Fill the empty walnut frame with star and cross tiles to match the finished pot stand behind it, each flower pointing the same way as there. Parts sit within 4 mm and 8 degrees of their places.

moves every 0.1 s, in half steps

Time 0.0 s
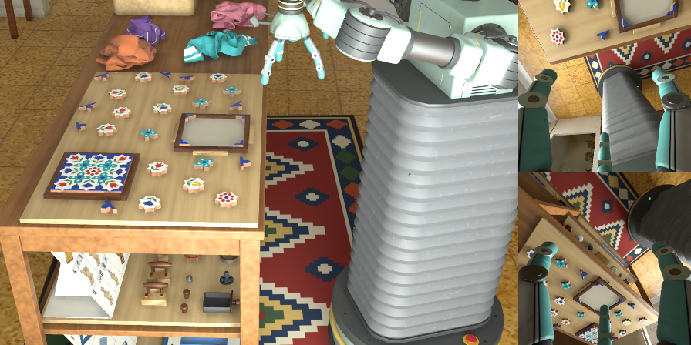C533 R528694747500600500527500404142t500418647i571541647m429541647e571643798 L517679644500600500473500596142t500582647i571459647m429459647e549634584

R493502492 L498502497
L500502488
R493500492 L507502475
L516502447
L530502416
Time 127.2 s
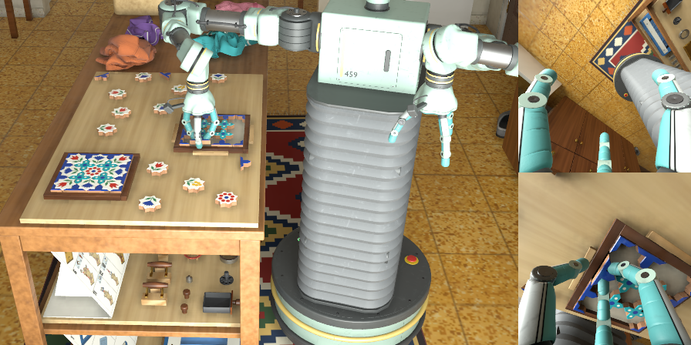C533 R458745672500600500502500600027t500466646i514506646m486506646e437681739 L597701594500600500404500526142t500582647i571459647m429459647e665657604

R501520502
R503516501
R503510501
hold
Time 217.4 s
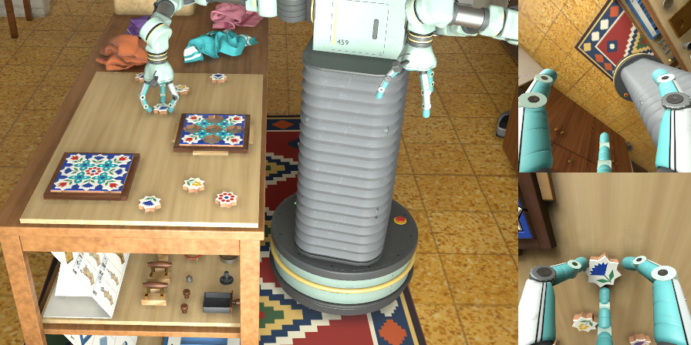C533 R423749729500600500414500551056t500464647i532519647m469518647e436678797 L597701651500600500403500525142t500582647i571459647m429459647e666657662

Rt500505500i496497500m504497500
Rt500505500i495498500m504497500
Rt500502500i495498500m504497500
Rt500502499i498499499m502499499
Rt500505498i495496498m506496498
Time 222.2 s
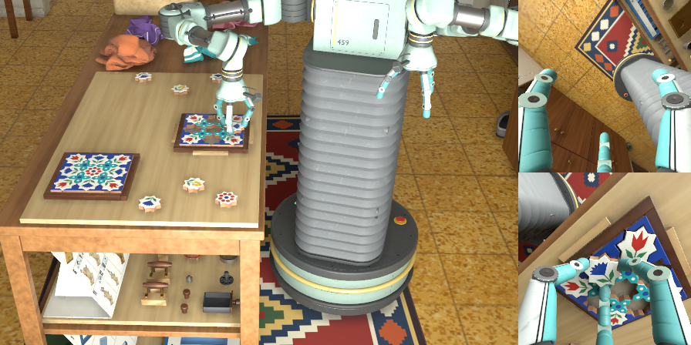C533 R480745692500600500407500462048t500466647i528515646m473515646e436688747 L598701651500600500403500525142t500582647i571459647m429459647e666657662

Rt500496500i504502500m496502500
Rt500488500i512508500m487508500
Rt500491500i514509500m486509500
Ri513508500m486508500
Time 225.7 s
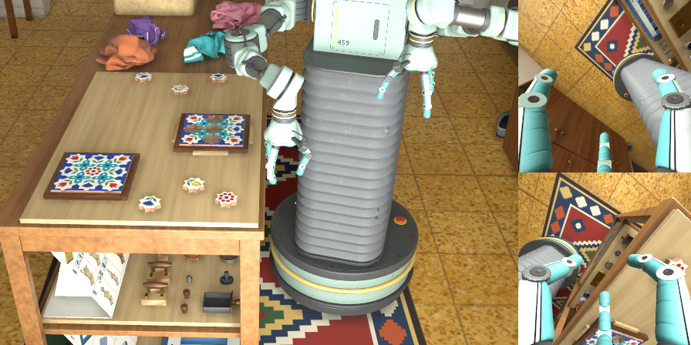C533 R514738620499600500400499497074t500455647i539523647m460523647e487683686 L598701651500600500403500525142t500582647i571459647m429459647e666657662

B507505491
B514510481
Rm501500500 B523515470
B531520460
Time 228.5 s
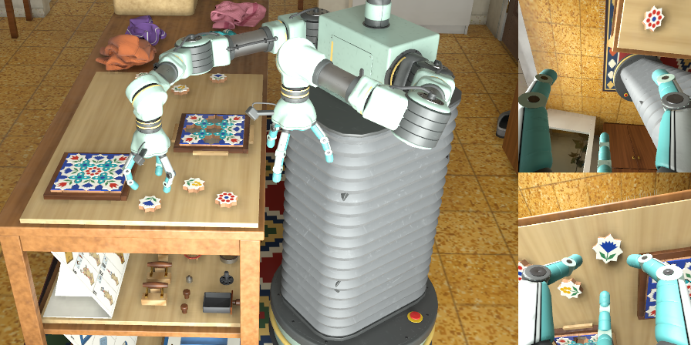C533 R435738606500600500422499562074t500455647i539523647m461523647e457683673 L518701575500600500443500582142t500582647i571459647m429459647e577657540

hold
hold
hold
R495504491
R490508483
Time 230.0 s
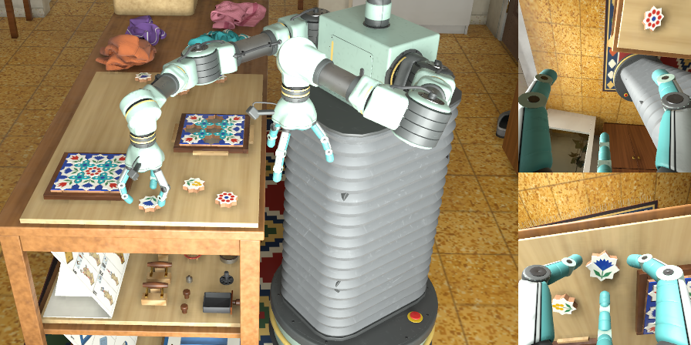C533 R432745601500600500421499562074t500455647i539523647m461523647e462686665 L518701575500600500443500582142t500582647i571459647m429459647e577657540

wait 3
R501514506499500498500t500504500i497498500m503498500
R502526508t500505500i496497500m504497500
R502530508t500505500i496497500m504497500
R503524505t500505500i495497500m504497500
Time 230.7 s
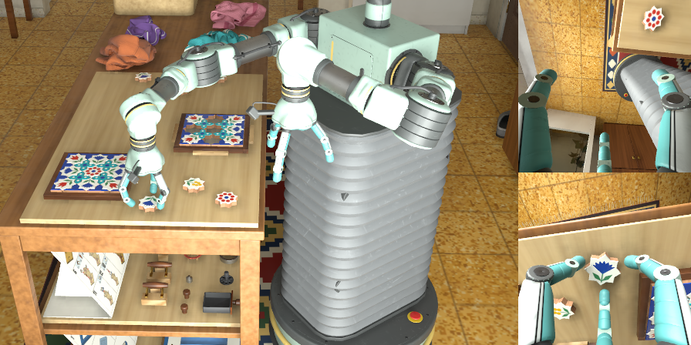C533 R432747601500600500421500561066t500460647i536521647m464521647e462688665 L518701575500600500443500582142t500582647i571459647m429459647e577657540

R503514505t500506500i495497500m505497500
Rt500506500i495497500m505497500
Rt500506500i495497500m505497500
Rt500506500i495497500m505497500
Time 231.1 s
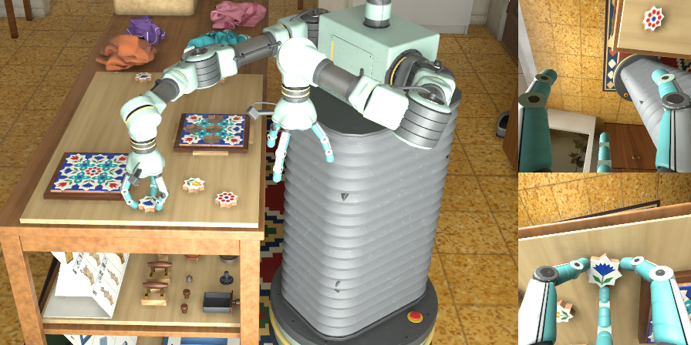C533 R432749601500600500421500561051t500467647i529517647m470517647e462689666 L518701575500600500443500582142t500582647i571459647m429459647e577657540

Rt500506500i495497500m505497500
Rt500501500i499500500m502499500
Rt500504498i495497498m505497498
Rt500508497i491494496m509495496
hold
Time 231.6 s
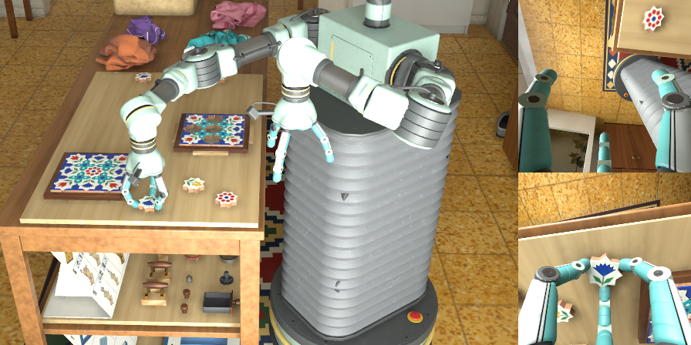C533 R432749601500600500421500562046t500469647i527516646m474516646e462689666 L518701575500600500443500582142t500582647i571459647m429459647e577657540

Rm507495498
Ri494494498m504494499
hold
hold
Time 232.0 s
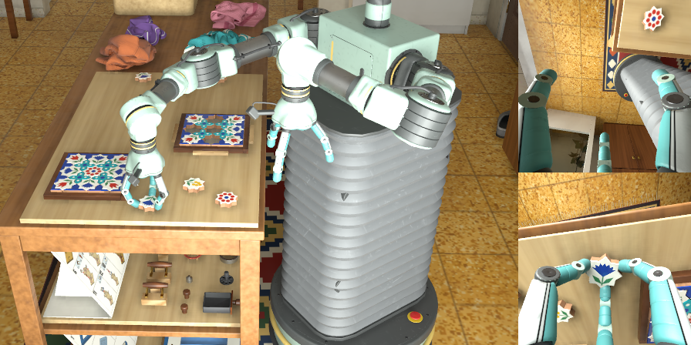C533 R432749601500600500421500562045t500469647i526516646m474516646e462689666 L518701575500600500443500582142t500582647i571459647m429459647e577657540

hold
R502480503
R503462505
R507450517
R516458532500498500500i495493498m504494498
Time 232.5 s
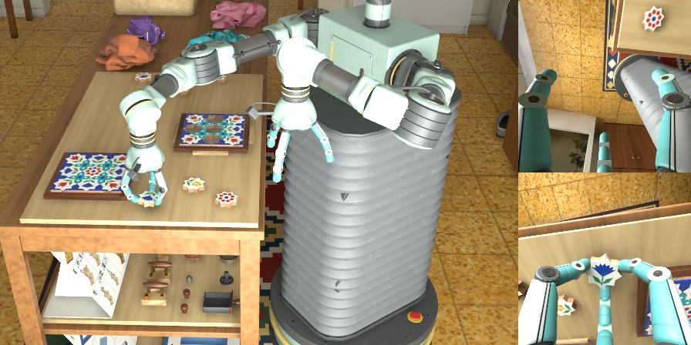C533 R432745602500600500421500561045t500469647i526516646m474516646e461686666 L518701575500600500443500582142t500582647i571459647m429459647e577657540

R528466565500494500500
R541476592500492500500
R553482622500488500500e448508638
R565490642499486498500
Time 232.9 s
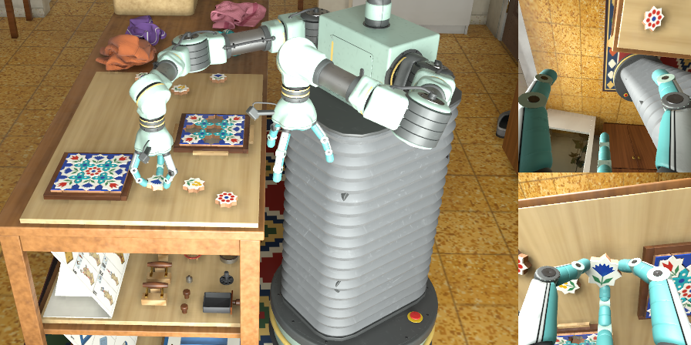C533 R437740614500600500419500558045t500468647i526515646m474515646e453684683 L518701575500600500443500582142t500582647i571459647m429459647e577657540

R572496657499484498500
R574500665499484498500i496494498m503494498
R575502667502484499500
R577502666502484499500
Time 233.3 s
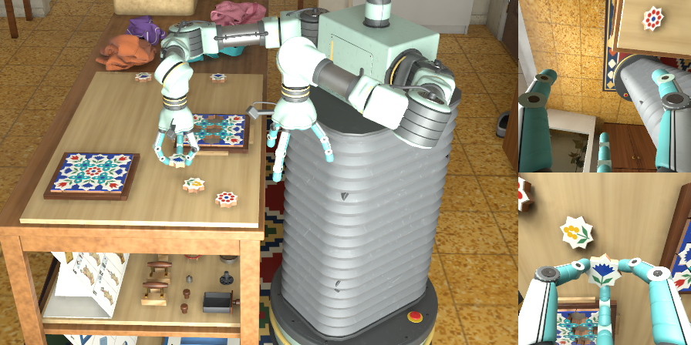C533 R448739639499600499414500551045t500468647i526515646m474515646e448687710 L518701575500600500443500582142t500582647i571459647m429459647e577657540

R575504662503484498500e511506648
R573506656501484497500
R565512642501484497500
R556516622502486499500i497493499m503494499
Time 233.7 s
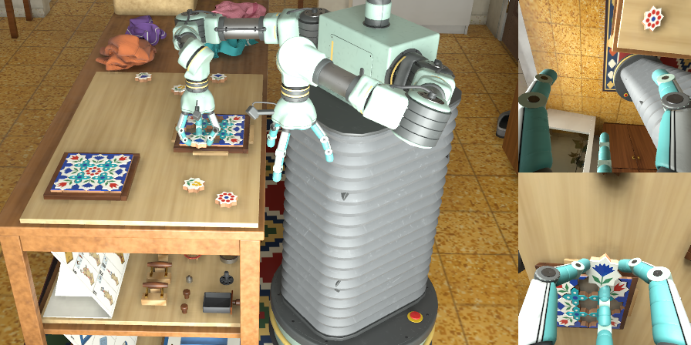C533 R459739665500600499410500543045t500468647i526515646m474515646e450688735 L518701575500600500443500582142t500582647i571459647m429459647e577657540

R543520591502490499500
R529522559
R516520532
R509514516502498499500
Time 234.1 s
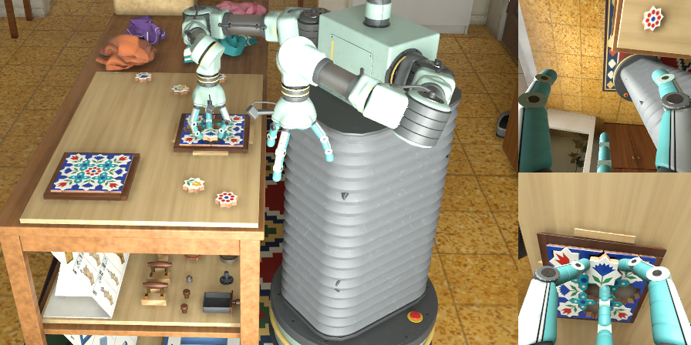C533 R465742677500600499408500539045t500468647i526515647m474515646e454689747 L518701576500600500443500582142t500582647i571459647m429459647e577657540

hold
hold
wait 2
R502500499
hold
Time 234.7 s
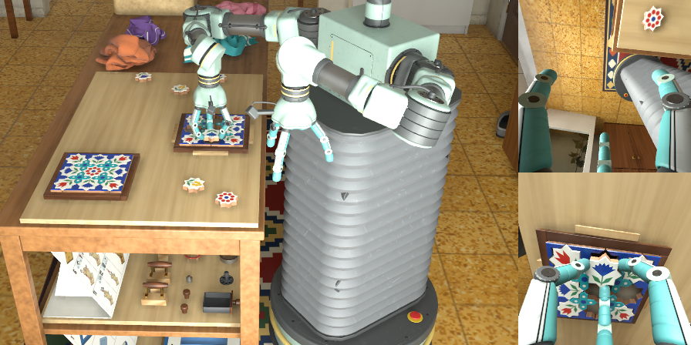C533 R465743678500600500408500538045t500468647i526515647m474515646e454689747 L518701576500600500443500582142t500582647i571459647m429459647e577657540

R502500496
hold
hold
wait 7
R500502500
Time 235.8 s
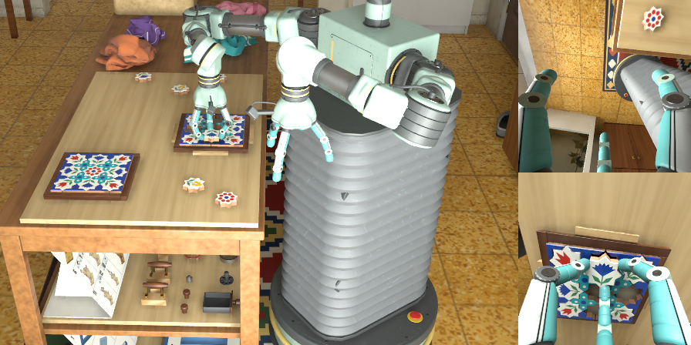C533 R465743678500600500408500538045t500468647i526515647m474515646e454689747 L518701575500600500443500582142t500582647i571459647m429459647e577657540

R500504500500502500500
R500508500
R502512499
R502512499
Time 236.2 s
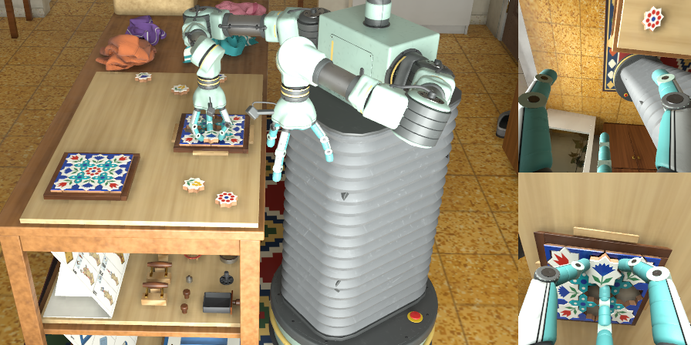C533 R465744677500600500408500539045t500468647i526515647m474515646e454689747 L518701575500600500443500582142t500582647i571459647m429459647e577657540

R503510501
R503506501
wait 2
Rt500505499i498497499m501497499
Rt500499500i500499500m501500500
Rt500498500i501501500m499501500
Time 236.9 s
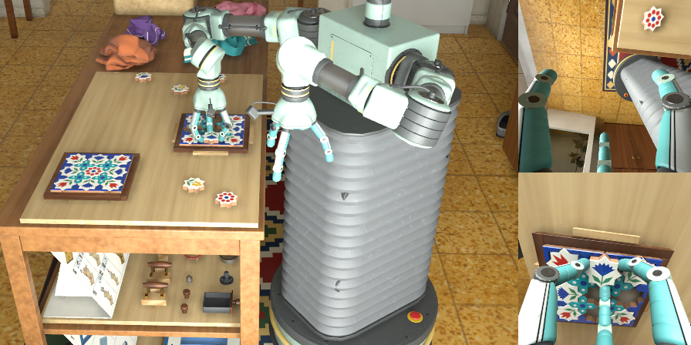C533 R465745677500600500408500539047t500467647i527515647m474516646e454690747 L518701575500600500443500582142t500582647i571459647m429459647e577657540

Rt500497500i503501500m497501500
Rt500497500i504502500m496502500
Rt500493500i508505500m492504500
Rt500487499i514508500m489506500
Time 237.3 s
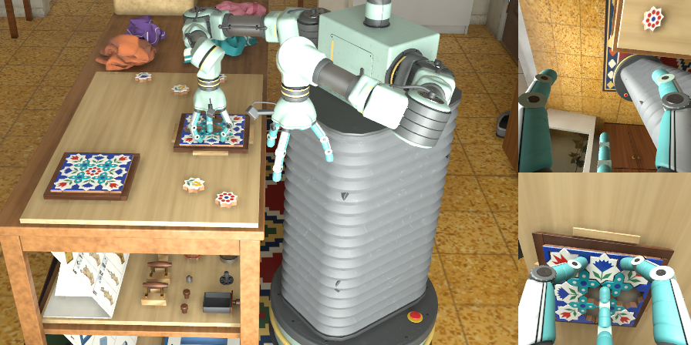C533 R465745677500600500408500539055t500463647i530517646m470517646e454690747 L518701575500600500443500582142t500582647i571459647m429459647e577657540

Rt500487499i514508500m489506500
Rt500495500i511507500m491505500
Rt500501500m497502500
R503496501m500499500
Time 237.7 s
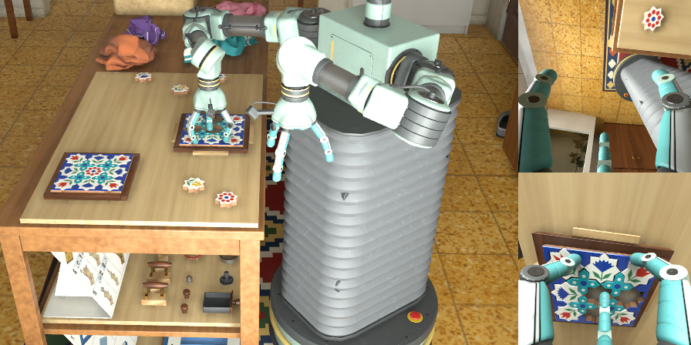C533 R465745677500600500408500539079t500454646i543525646m460523646e454690747 L518701575500600500443500582142t500582647i571459647m429459647e577657540

R503486501t500502500m501499500
R504480491500502500500i499499500m501499500
R506480474500504500500i496497500
R514484439500512500500i495497500
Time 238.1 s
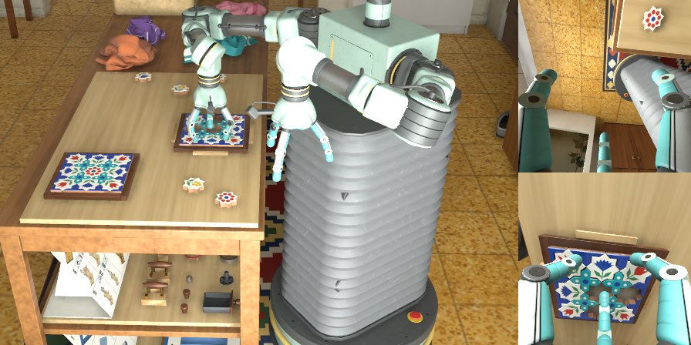C533 R465742675500600500408500540077t500455646i542524646m460523646e453689745 L518701576500600500443500582142t500582647i571459647m429459647e577657540

R522490398500520500500
R529494361500528500500
R533498336500532500500
R536498325500534500500e489522308
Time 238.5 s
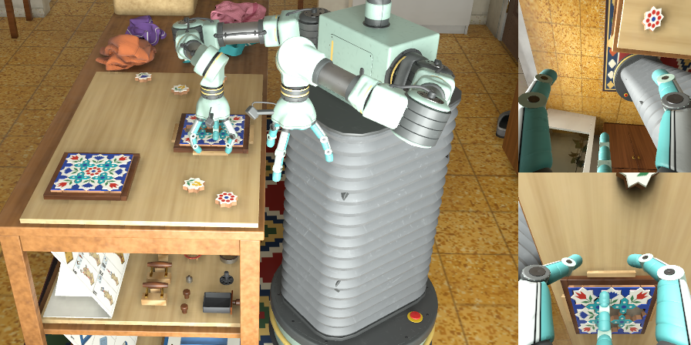C533 R470741653501600500416500554075t500455646i540523646m460523646e449690724 L518701575500600500443500582142t500582647i571459647m429459647e577657540

R538500321498534501500
R540502325498534501500
R539504330498534501500
R533508345498532501500
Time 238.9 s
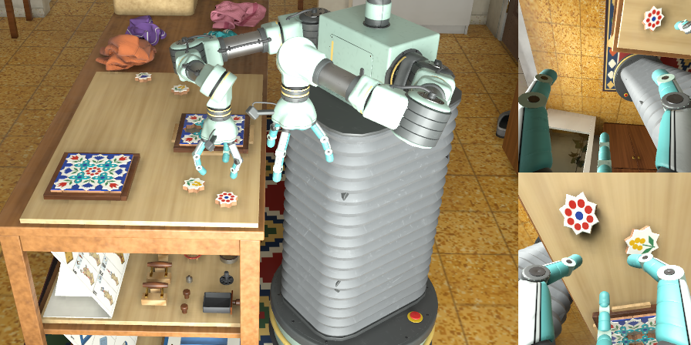C533 R476741625501600500428500569075t500455646i540523646m460522646e451693693 L518701575500600500443500582142t500582647i571459647m429459647e577657540

R527512367498528501500
R520516399498520501500
R514520432498514501500e531518434
R509518463e520518463
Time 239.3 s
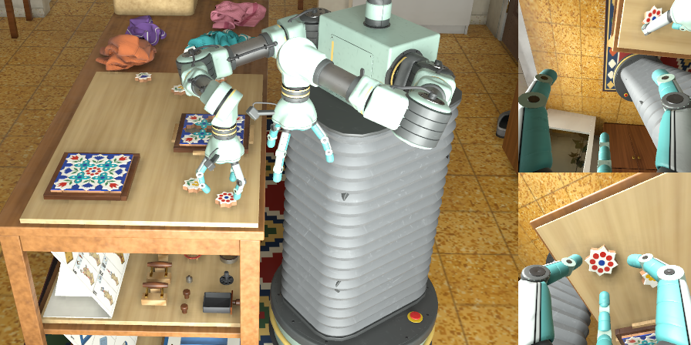C533 R479744608500600501436500577075t500455646i540523646m460522646e457694675 L519701575500600500443500582142t500582647i571459647m429459647e577657540

Re511512482
R501506497
hold
hold
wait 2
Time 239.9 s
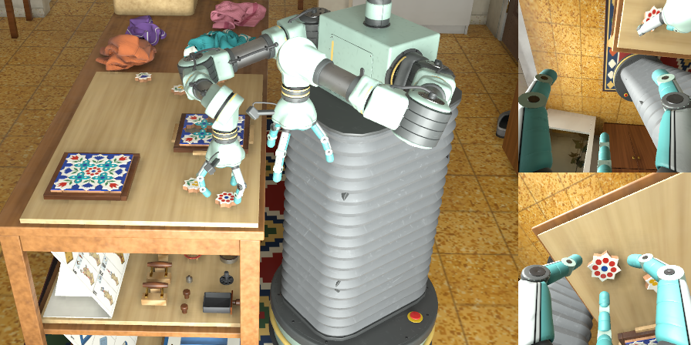C533 R480745606500600500437500577075t500455646i540523646m460522646e459696673 L518701575500600500443500582142t500582647i571459647m429459647e577657540

hold
R500502504
hold
hold
R500500504
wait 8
R500516504t500503500i497498500m503499500
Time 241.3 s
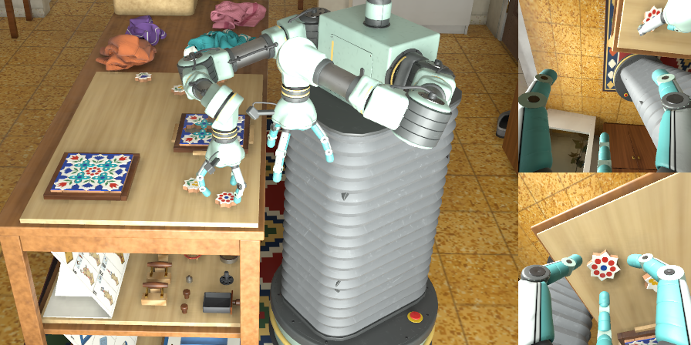C533 R479745607500600500437500577075t500455646i540523646m460522646e458696673 L518701575500600500443500582142t500582647i571459647m429459647e577657540

R499528505t500505500i496498500m504498500
R500532507t500505500i496498500m504498500
R499524505t500505500i496498500m504498500
Rt500505500i496498500m504498500
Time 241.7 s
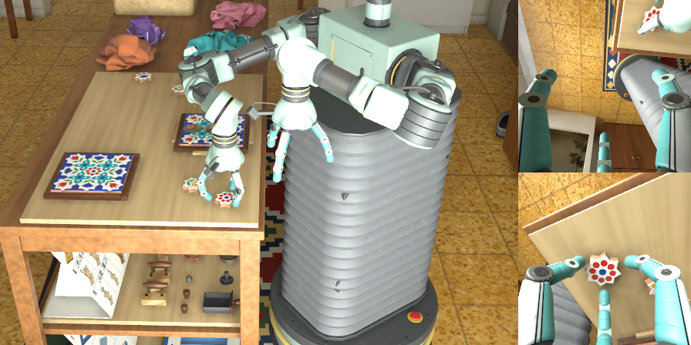C533 R479748607500600500437500577065t500461647i535521646m465520646e459698674 L518701575500600500443500582142t500582647i571459647m429459647e577657540

Rt500505500i496498500m504498500
Rt500505500i496497500m504498500
Rt500505500i496497500m504497500
Rt500505500i496497500m504497500
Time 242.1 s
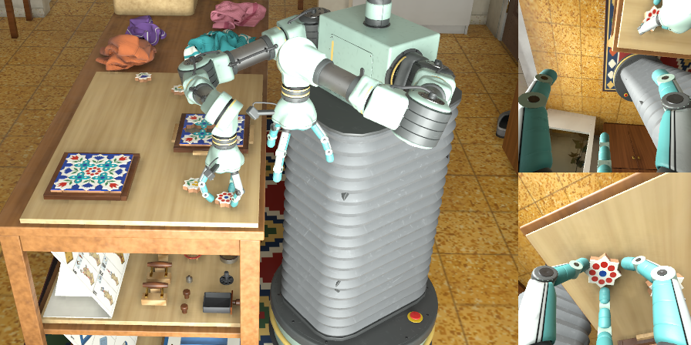C533 R479749607500600500437500577053t500467647i531518647m469518646e459698674 L518701575500600500443500582142t500582647i571459647m429459647e577657540

Rt500505500i496498500m504498500
Rt500499500i496498500m504498500
Rt500502499i497499499m502499499
Rt500506498i494496498m506496498
Rt500509497i493495497m507495497
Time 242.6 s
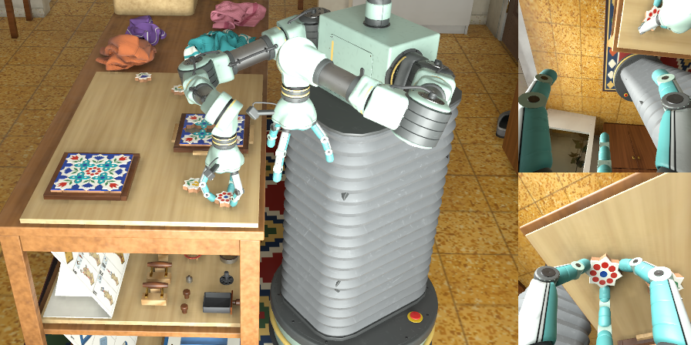C533 R479749607500600500437500577047t500469646i527516646m473516646e459698674 L518701575500600500443500582142t500582647i571459647m429459647e577657540

Rt500508498
Rt500508498i494495498m506495498
hold
hold
R501480502
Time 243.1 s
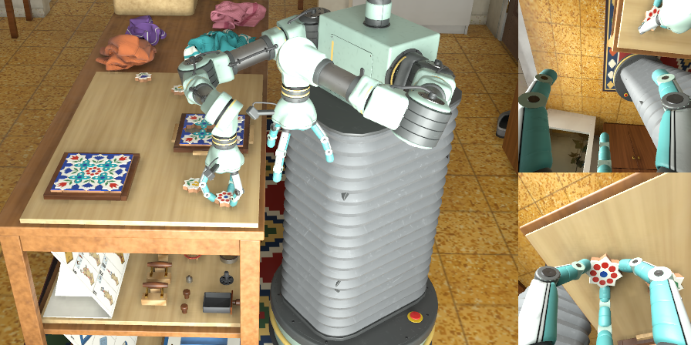C533 R479749607500600500437500577046t500469646i527516646m473516646e459699674 L518701575500600500443500582142t500582647i571459647m429459647e577657540

R500462504
R500452516499502503500
R497456539501504502500
R490464579500508500500i495494498m505494498
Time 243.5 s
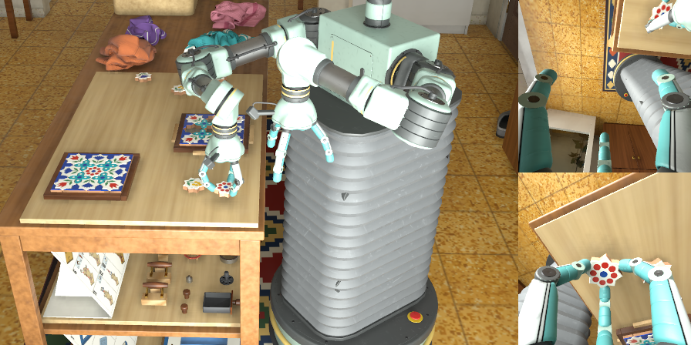C533 R479742610499600500438500578046t500469646i527516646m473516646e457694675 L519701575500600500443500582142t500582647i571459647m429459647e577657540

R482472621500512500500e460492603
R477482656500516500500e458506639
R475492673500518500500
R475498682502518499500
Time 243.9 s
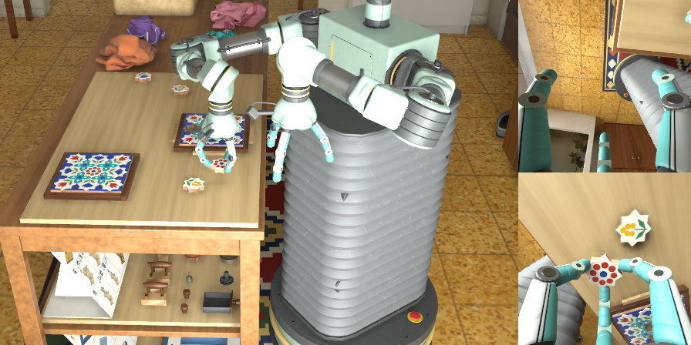C533 R475739634499600499444500583046t500469647i527516646m473516646e451694695 L518701575500600500443500582142t500582647i571459647m429459647e577657540

R475500685502518499500
R475502685502518499500
R475502685502518499500e519498699
R476504680502518499500
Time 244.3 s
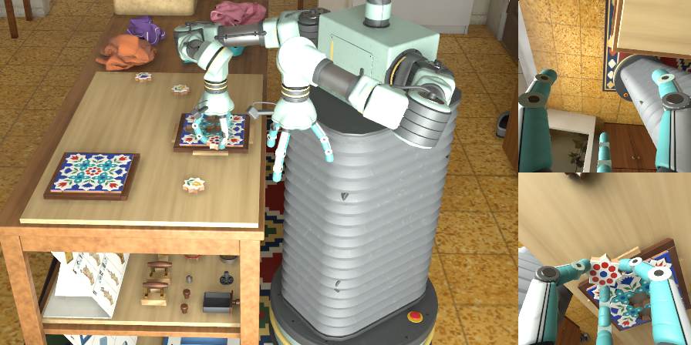C533 R470739664500600499453500588046t500469647i527516646m473516646e449694726 L518701575500600500443500582142t500582647i571459647m429459647e577657540

R477506672502516499500
R480512650502514499500
R484518625500512500500
R490522587
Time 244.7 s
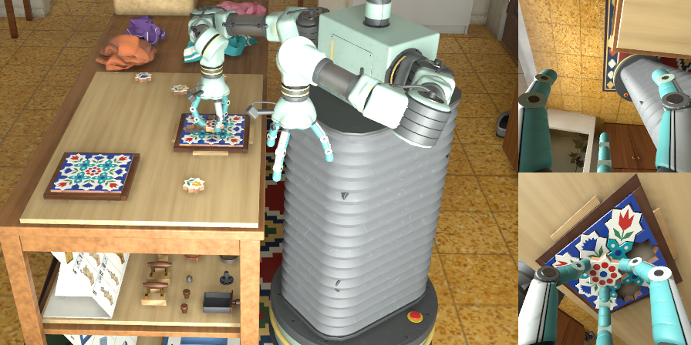C533 R466741688500600499460501592046t500469647i527516646m473516646e458692755 L518701576500600500443500582142t500582647i571459647m429459647e577657540

R495522556503506501500i496494499m504494499
R498516529
hold
R502504503500500500500
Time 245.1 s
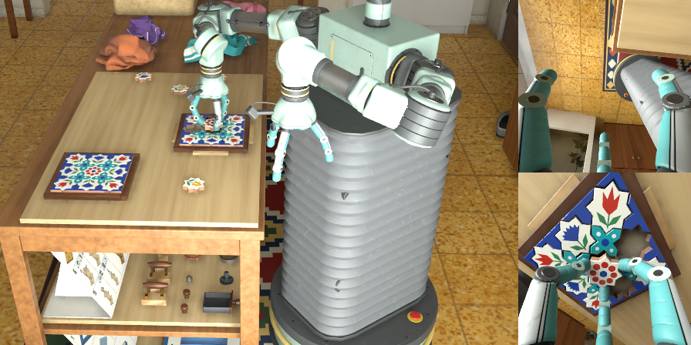C533 R465743693500600500462500593046t500469647i527515646m473516646e463691763 L518701575500600500443500582142t500582647i571459647m429459647e577657540

hold
hold
hold
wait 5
R502502496
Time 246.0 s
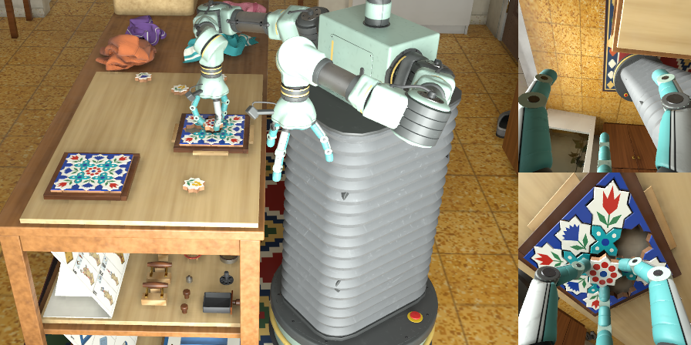C533 R465743694500600500462500592046t500469647i527515646m473516646e463691763 L518701576500600500443500582142t500582647i571459647m429459647e577657540

hold
hold
hold
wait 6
R504502500500502500500
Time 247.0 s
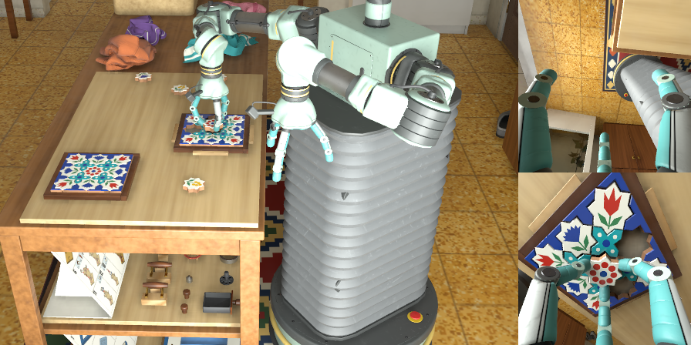C533 R465743693500600500462500592046t500469647i527515646m473516646e463692763 L518701576500600500443500582142t500582647i571459647m429459647e577657540

R504504500
R504508500
R503510498
R502510499
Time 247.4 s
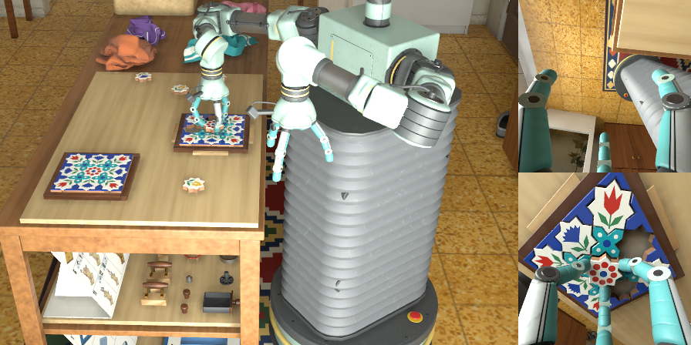C533 R466744693500600500463500593046t500469647i527515646m473516646e463692763 L518701576500600500443500582142t500582647i571459647m429459647e577657540

R502508499
hold
hold
R503502501
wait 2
Rt500504499i498497499m502497499
Rt500501500i499500500m500500501
Rt500499500i501501500m499501500
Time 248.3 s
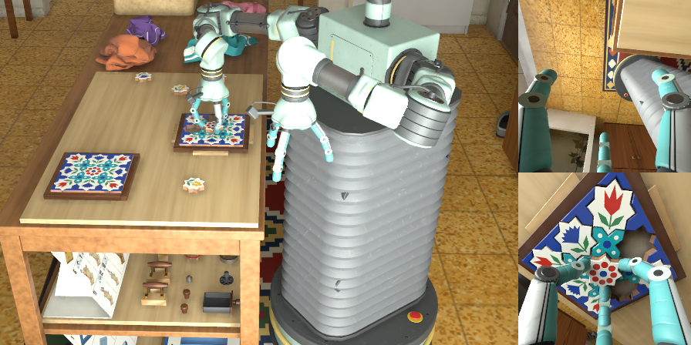C533 R466745693500600500463500593047t500468647i527516647m473516647e463692763 L518701576500600500443500582142t500582647i571459647m429459647e577657540

Rt500497500i503501500m497501500
Rt500496500i504502500m496502500
Rt500492500i508504500m492504500
Rt500487499i512507500m487507500
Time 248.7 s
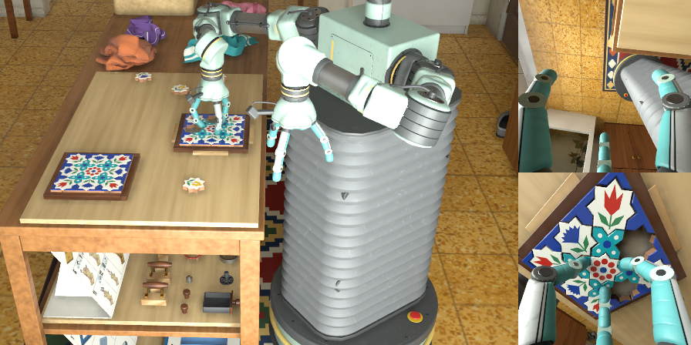C533 R466745693500600500463500593056t500463647i531518647m469518646e463692763 L518701576500600500443500582142t500582647i571459647m429459647e577657540

Ri512507500m487507500
Rt500496500i507504500m489506500
Ri501500500m493504500
R503498501i498499500
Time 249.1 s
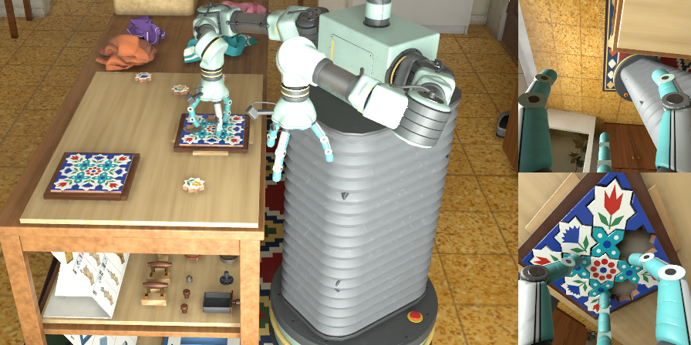C533 R466745693500600500463500593079t500454647i541524647m457525646e463692763 L518701576500600500443500582142t500582647i571459647m429459647e577657540

R503488501m499501500
R502480508m502500500
R502478524m505498500
R501484555m505497500
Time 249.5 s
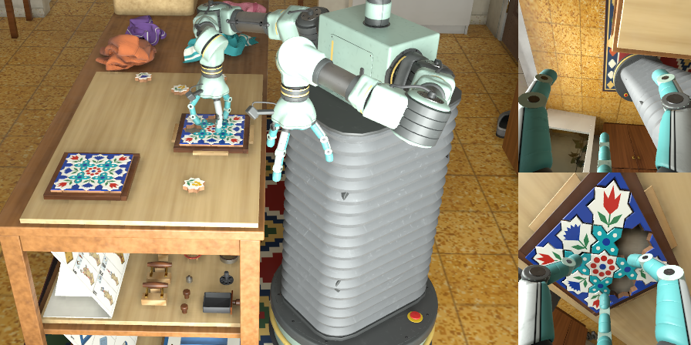C533 R466742694500600500463500593078t500455647i540523647m457525646e463691764 L518701575500600500443500582142t500582647i571459647m429459647e577657540

R501490594
R500496629500498500500
R499498655500496500500
R499500667
